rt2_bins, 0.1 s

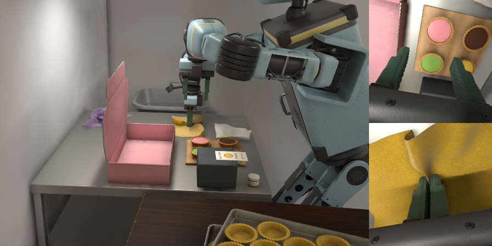R 444 -73 14, 1 0 -100, -1 -100 0, 3. L 429 128 185, 1 0 -100, -100 3 -1, 56. Base. Camera 460 1450 580, 0 -94 -35, -100 -1 3

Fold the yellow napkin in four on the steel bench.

0 128 128 131 128 128 128 255 128 128 128 128 128 128 125 128 128 128
